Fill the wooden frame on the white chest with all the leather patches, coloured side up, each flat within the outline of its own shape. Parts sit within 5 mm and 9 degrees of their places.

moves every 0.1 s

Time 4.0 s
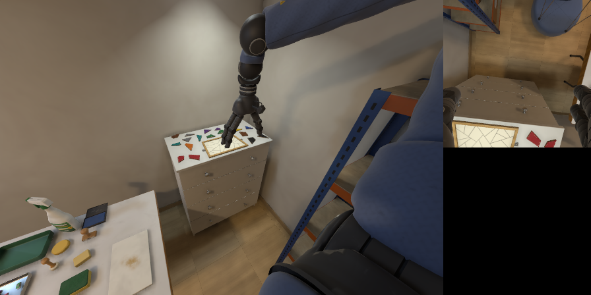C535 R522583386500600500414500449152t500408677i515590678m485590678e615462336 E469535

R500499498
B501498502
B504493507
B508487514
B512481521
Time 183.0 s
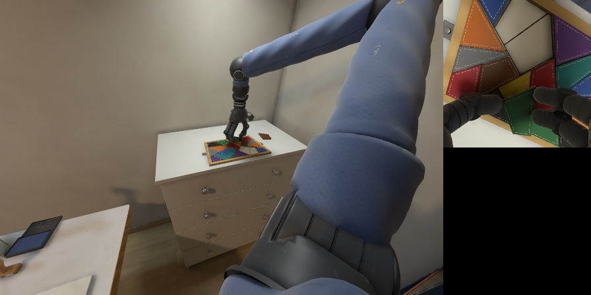C532 R522600429499600500423499436038t500470659i515529660m485530660e601476363 E449532

R534498461500542500500e526486464
R533500462500542500500e536503470
R532502463499541500500
R527504467499535500500e536520480
R520506474499527500500
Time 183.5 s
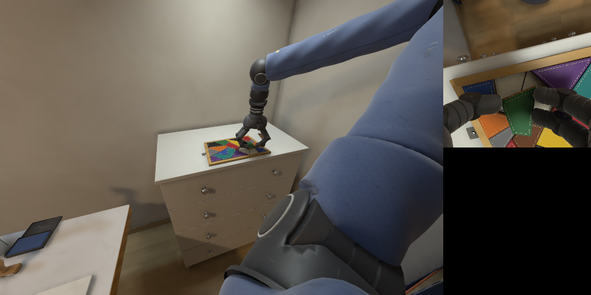C532 R536601413498600501400498496038t500470659i515529660m485530660e619475346 E449532

R512506484499518500500
R506503492499509499500
hold
hold
hold
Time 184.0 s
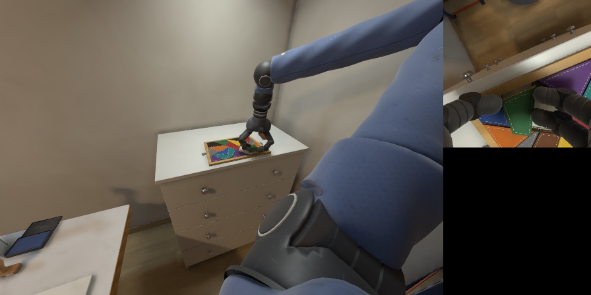C532 R540603408499600500401499514038t500470659i515529660m485530660e623478343 E449532

hold
R500499498
R499501498501501500500
R499503498
R500504499
R500503499
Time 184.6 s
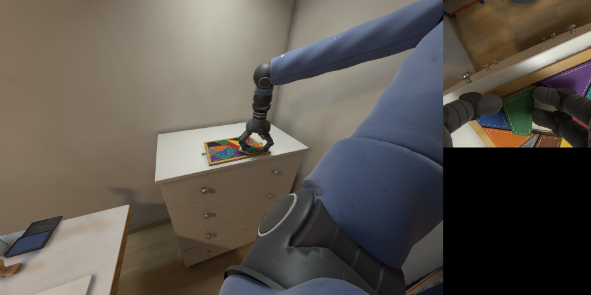C532 R540604408499600501401498514038t500470659i515529660m485530660e623479344 E449532

R500501498
R501500498
R502499499
R502498499
hold
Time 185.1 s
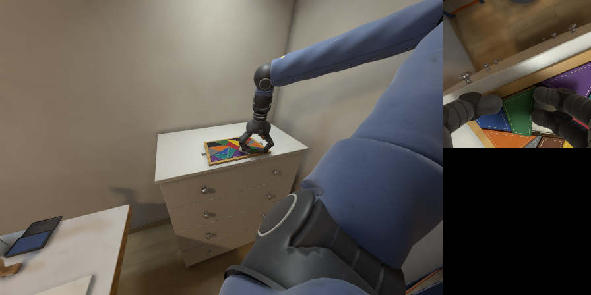C532 R540605408499600501401498514038t500470659i515529660m485530660e623479344 E449532

hold
hold
Rt500503498i500498499m500498499
Rt500501500i500499500m500499500
Rt500498500i500501500m500501500
Rt500497500i500503500m500503500
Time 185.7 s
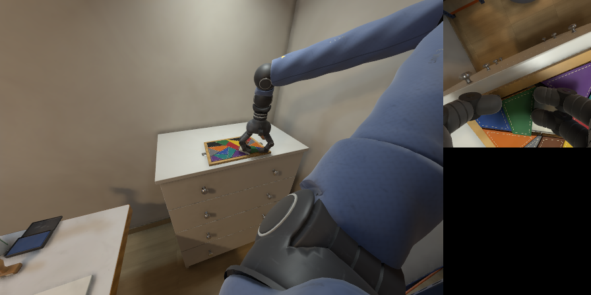C532 R540605408499600501401498514039t500469659i515530660m485530660e623479344 E449532

Rt500497500
hold
Rt500499500
hold
R501497498
R501493498
R500491498
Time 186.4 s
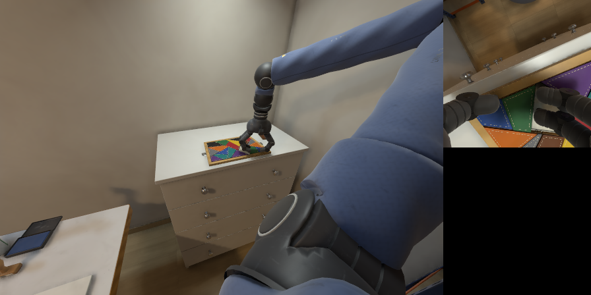C532 R540604408499600501401498514044t500466659i515532660m485533660e623479343 E449532

hold
hold
hold
hold
R505492509500498500500t500497501i500503501m500502501
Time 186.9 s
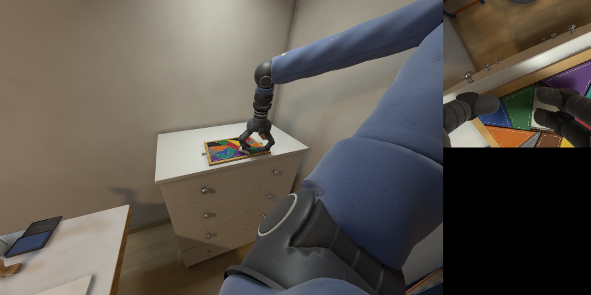C532 R540603408499600501401499514044t500466659i515533660m485533660e623478343 E449532

R512486521500496500500t500496502i500503502m500503502
R520487536500494500500i500503502
R526493546500492500500
R529498552500492500500
R529501554501492500500e485502521
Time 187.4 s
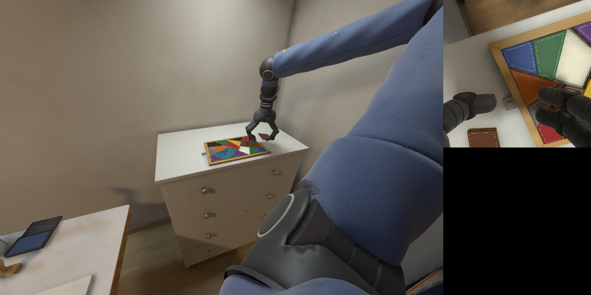C532 R553600431498600499400498502050t500463661i515536662m485535662e620477347 E449532

R529505554501491499500
R529509551501491499500
R525510542501493499500
R519508532502495500500
R511505519502496500500
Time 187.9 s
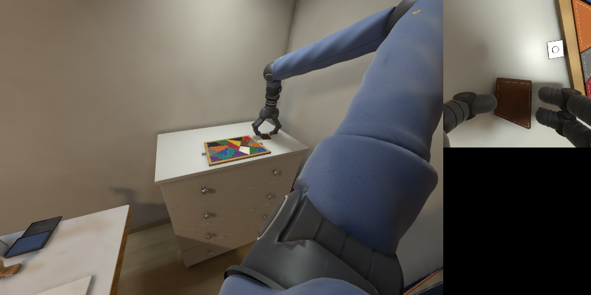C532 R565605454498600499401498489050t500463661i515536662m485535662e612480357 E449532

R505502508
R501500501
hold
hold
R500503499
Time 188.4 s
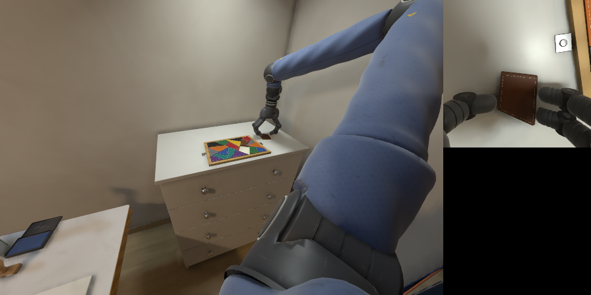C532 R566606455499600500401499487050t500463661i515536662m485535662e612481359 E449532

R500507499
R500506498
hold
hold
hold
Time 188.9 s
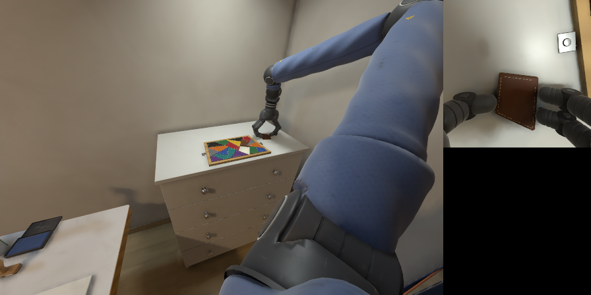C532 R566608455499600500401499487050t500463661i515536662m485535662e612482359 E449532

R501498499t500506498i500495498m500496498
hold
Ri500496498m500496498
Rt500499500i500502500m500501500
Rt500501499i500500499m500499500
Rt500503498i500498499m500497499
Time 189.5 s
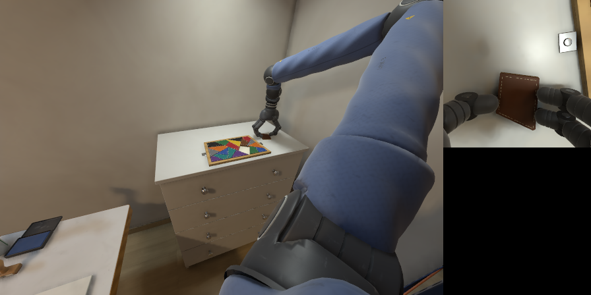C532 R566608455499600500401499487046t500465660i515534661m485534661e612482359 E449532

R500495499t500502499i500499500m500498500
R500489498t500503498i500498499m500497498
R497485496500495500500
R493483492500487500500t500504498i500497498m500496498
R488484486500475500500
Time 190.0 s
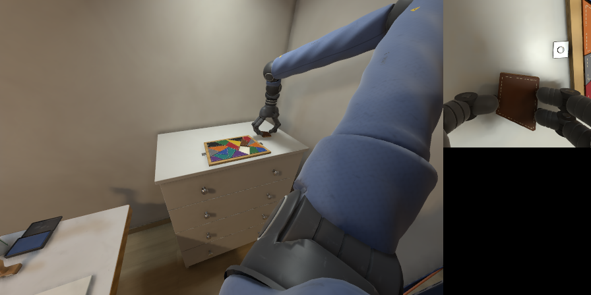C532 R564603454499600500403499474046t500465659i515533660m485534660e611479357 E449532

R483485480500463500500e485478492
R479490476500456500500e483477491
R477494475500453500500
R478498475500452500500
R479499475500452500500
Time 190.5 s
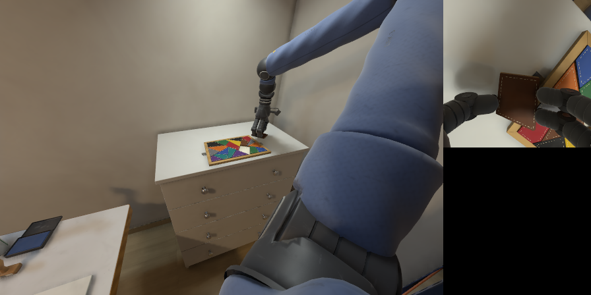C532 R553600442500600499453499412046t500465659i515533660m485534660e603466352 E449532

R479499475500452501500e496494497
R478498475500453501500e503501499
R479499475499453501500e510509502
R479499475499452500500e503504501
R478499476500453500500e505506503
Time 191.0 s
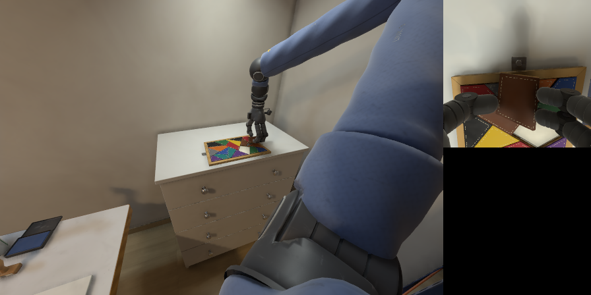C532 R542600429501600499538499408046t500465659i515533660m485534660e603464349 E449532

R477498475500453500500e504504502
R478499474499452500500e504506504
R479500475499453500500e505509505
R480502478499458500500e503505505
R484505482500466501500
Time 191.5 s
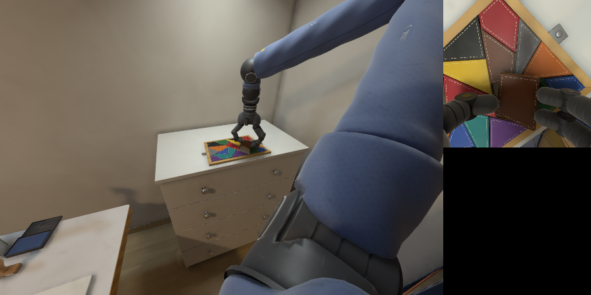C532 R531601417502600500594498465046t500465659i515533660m485534660e604465349 E449532

R489506487500476500500
R495504492500487500500
R498501497
R500499498500499501500
hold
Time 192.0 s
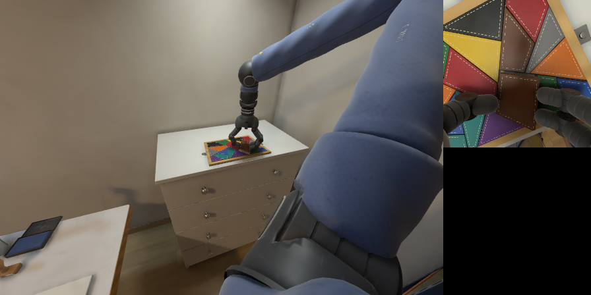C532 R529603415502600500598499482046t500465659i515533660m485534660e603465350 E449532

hold
hold
R499500499
R499502500500499499500
R499503500
R499503499
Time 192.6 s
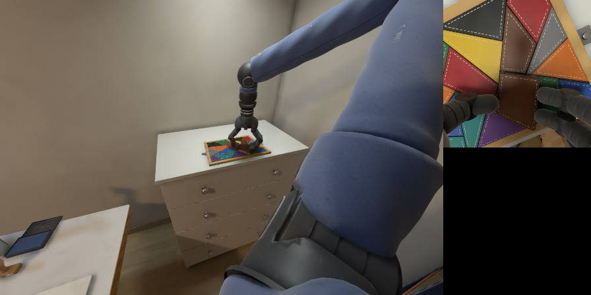C532 R528604415502600500598498483046t500465659i515533660m485534660e602465351 E449532

R500503498
hold
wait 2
Rt500502499i500498499m500498499
Rt500501500i500499500m500499500
Rt500499502i500502501m500502503
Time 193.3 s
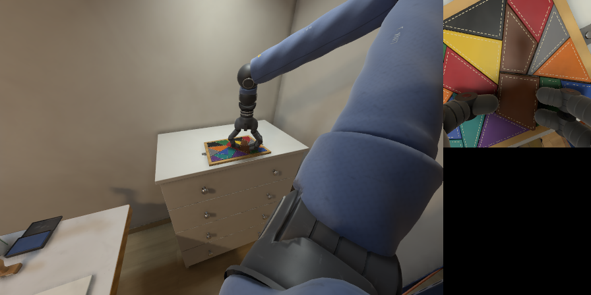C532 R528605415502600500598498483046t500465659i515533660m485534660e602466352 E449532

R500498499t500498503
Rt500499501i500503503
Rt500499500
R500496498
R500491498
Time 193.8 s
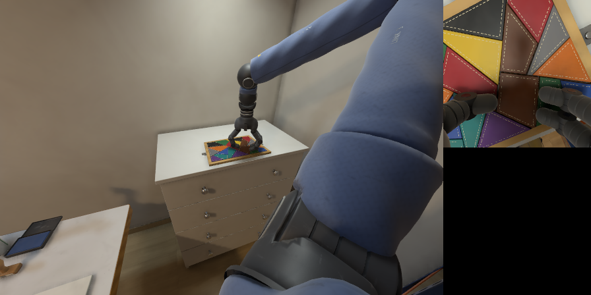C532 R528605415502600500598498483051t500463661i515537663m485536663e602465352 E449532

R500490498
Rt500499501
R500497499
hold
hold
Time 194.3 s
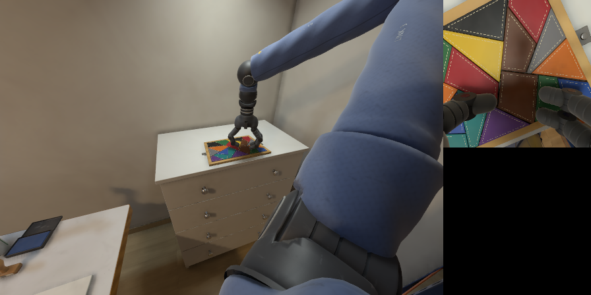C532 R528603415502600500598498483052t500462662i515537663m485536663e602464350 E449532

R499488498t500496507i500508512m500508512
R497476496t500485515i500512514m500512514e508503496
R492461491t500480513i500520512m500520512e511503493
R485452487e511505495
R477448481499500500500e504500496
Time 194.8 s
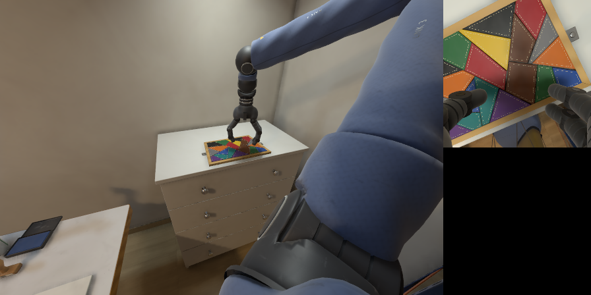C532 R525588413502600501598498483089t500444676i515555678m485555678e606464347 E449532

R470450476e494491495
R464456472e484483493
R462464470t500499500
R465474472
R472482477
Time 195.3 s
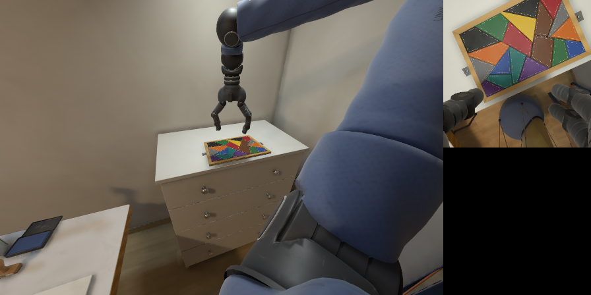C532 R508567400503600500598498483095t500441676i515558678m485558678e600456342 E449532

R482490485
R491495492
hold
hold
hold
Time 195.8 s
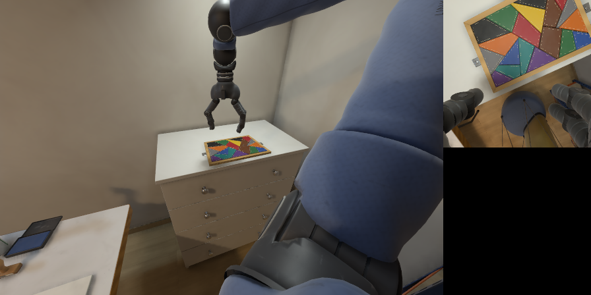C532 R503565396502600500598498483095t500441676i515558678m485558678e597455342 E449532

hold
hold
hold
hold
hold
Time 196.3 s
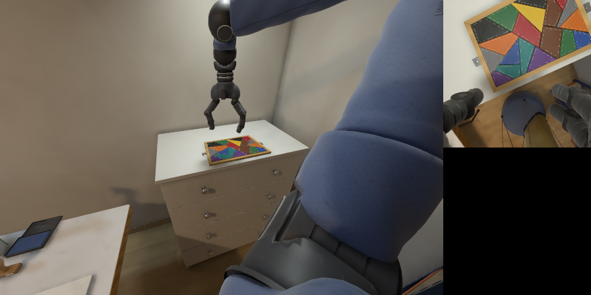C532 R503565396502600499598498483095t500441676i515558678m485558678e597455342 E449532

hold
hold
hold
hold
hold
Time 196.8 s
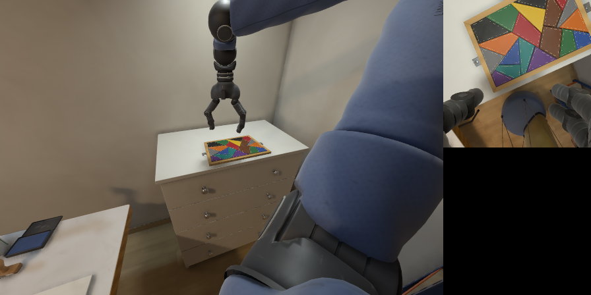C532 R503565396502600499598498483095t500441676i515558678m485558678e597455342 E449532

done
